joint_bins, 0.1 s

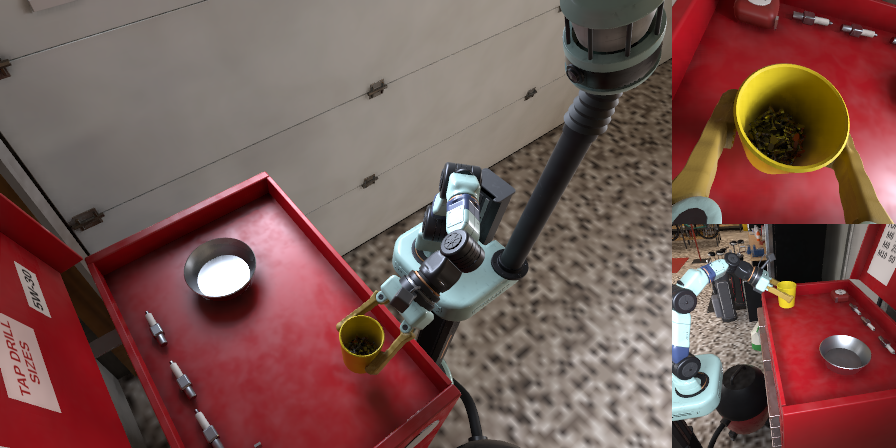R joints -43 9 75 -46 58 -122, 442 170 1470, 84 -4 -54, -6 -100 -1, 69. Torso joints 973. Camera 657 401 2181, -36 -51 -78, -81 59 0

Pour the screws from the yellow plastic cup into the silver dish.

144 128 121 141 121 113 152 128
